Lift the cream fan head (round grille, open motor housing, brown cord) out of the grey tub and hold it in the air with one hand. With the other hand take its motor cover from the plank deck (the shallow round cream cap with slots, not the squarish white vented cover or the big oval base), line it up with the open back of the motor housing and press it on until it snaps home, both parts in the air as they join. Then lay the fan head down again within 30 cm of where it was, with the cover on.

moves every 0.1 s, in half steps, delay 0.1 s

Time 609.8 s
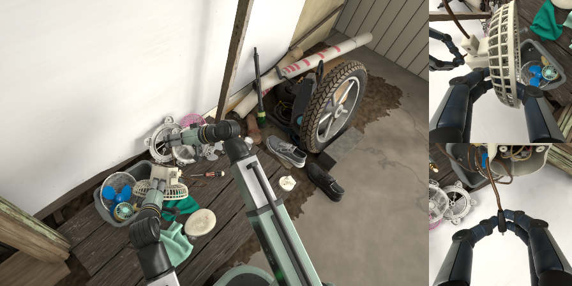C555 R480699386425564520436440452007t500490644i512512646m488515647e536668352 L472706344496563577471573439000t500499641i512484647m488488644e485675276

R481492494510482492500
R479492491510482490500
R479492493510482490500
R479492491510484490500
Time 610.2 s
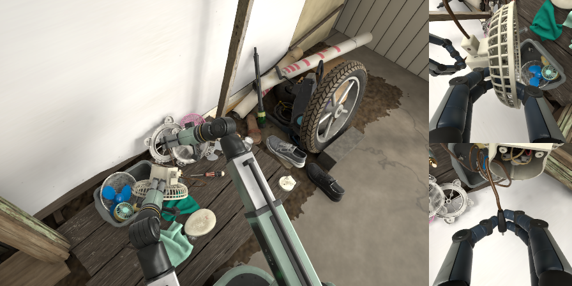C555 R477699384427566516439447441007t500490644i512512646m488515647e532665354 L472706344496563577471573438000t500499641i512483647m488488644e485675276

R480492489510484490500
R482492488512486491500
R485492486512486493500
R485492486512486493500
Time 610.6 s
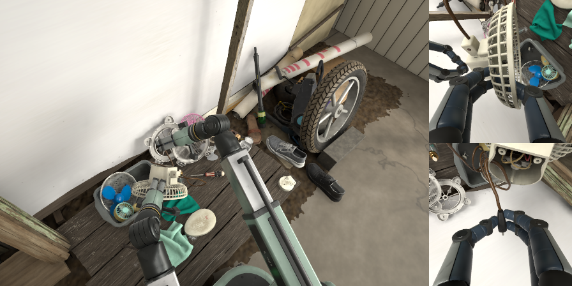C555 R474698382430570514442455432007t500490644i512512646m488515647e528663353 L472706344496563577471573438000t500499641i512483647m488488644e485675276

R485492486512486491500
R485492484512488491500
R487492487510490492500
R490494490508492494500
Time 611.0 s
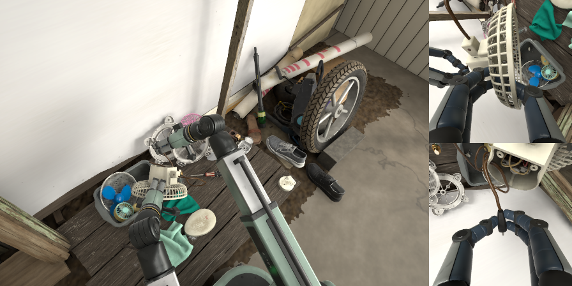C555 R472698380433572514445464424007t500490644i512512646m488515647e525662351 L472706344496563577471573438000t500499641i512483647m488488644e485675276

hold
hold
hold
R501498502493504504500
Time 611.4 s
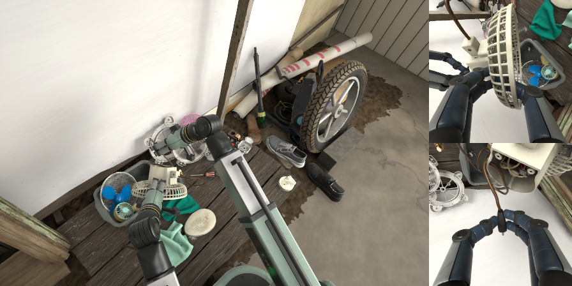C555 R471698379434574514447467422007t500490644i512512646m488515647e524661351 L472706344496564577471573438000t500499641i512483647m488489644e485675276

R506500508488508509500
R511506515478514513500
R516510520473518518500
R519512525468522521500
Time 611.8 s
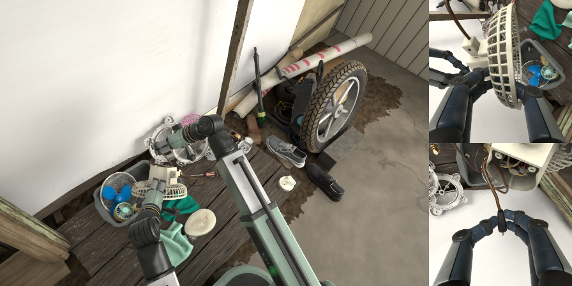C555 R472699381430571512445457428007t500490644i512512646m488515647e528664354 L472706344496564577471573438000t500499641i512483647m488488644e485675276

R521512525468522523500
R525514524468524521500
R530514521471526520500
R532516520471528518500
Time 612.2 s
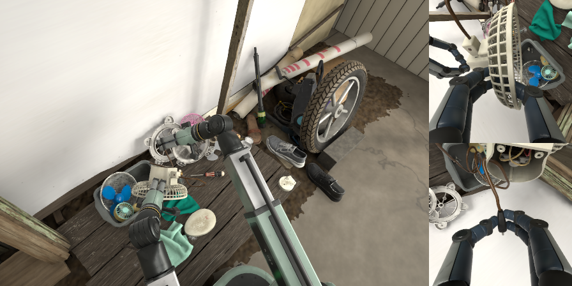C555 R476702385423563509443437447007t500490644i512512646m488515647e535671358 L472706344496564577471573438000t500499641i512484647m488488644e485675276

R535514518471530518500
R535514518474530516500
R537512517478530515500
R534506514485528513500
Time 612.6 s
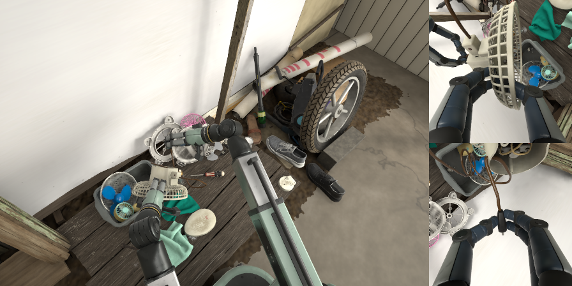C555 R482705389418556513443424469007t500490644i512512646m488515647e542677357 L472706344496564577471573438000t500499641i512484647m488488644e485675276

R530502511493526511500
R527498508498524508500
R527494506503522507500
R527492508503520505500
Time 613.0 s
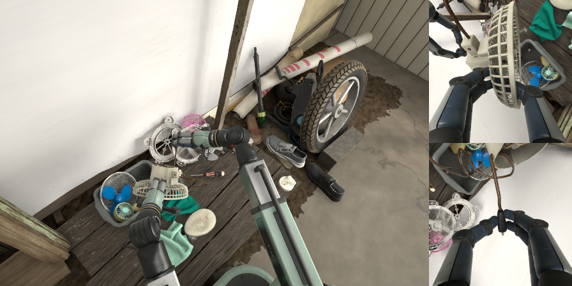C555 R487706390417551524444419482007t500490644i512512646m488515647e547679352 L472706345497564577471573438000t500499641i512483647m488488644e485675276

R525492508503520503500 Li500532483m500517493
R520492511503514503500
R513490513
R510490519502504500500
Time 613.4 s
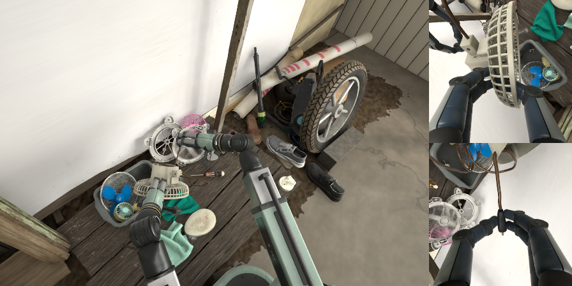C555 R491705391419549532445418486007t500490644i512512647m488515647e549680348 L473706345497563578471574439000t500499641i512483647m488488645e485675276

R508490520
R508490518
R508490518
R510490517 Lt500477482i500534482m500519491
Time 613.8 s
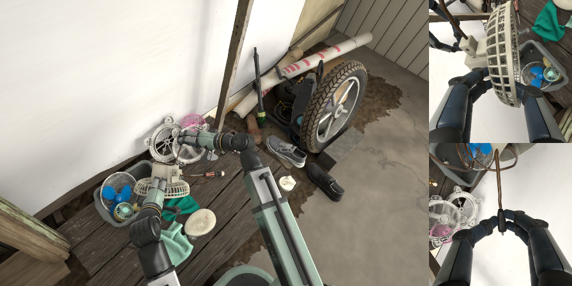C555 R491705392419549533445418487007t500490644i512512647m488515647e549680349 L473706346497562578472575440000t500498641i512482647m488487645e485675276

R510492519 Lt500478483i500533484m500522489
R510492519
R510492519
R510490519
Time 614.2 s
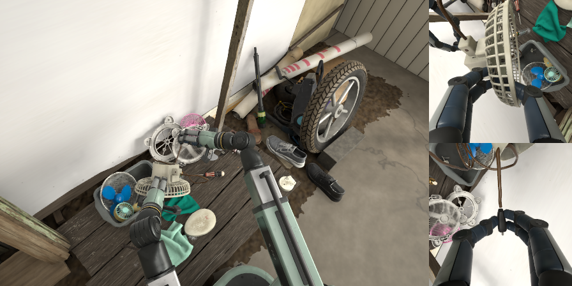C555 R492704393419549533445418487007t500490644i512512647m488515647e550680350 L473706346497562579472575440000t500498641i512481647m488487645e485675276

R510490519
hold
hold
R509492514
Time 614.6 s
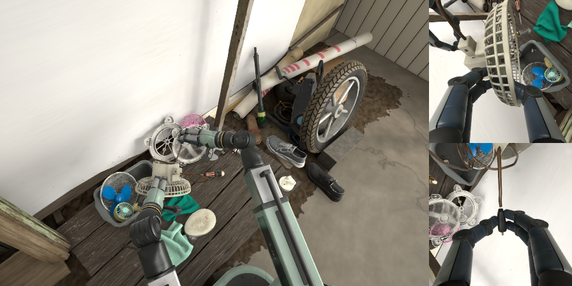C555 R492704394419549533445418487007t500490644i512512647m488515647e550679351 L473706346497561579472575441000t500498640i512481647m488487645e485675276

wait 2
R507494512
R506494510
R503496505
R502498499
R501502494
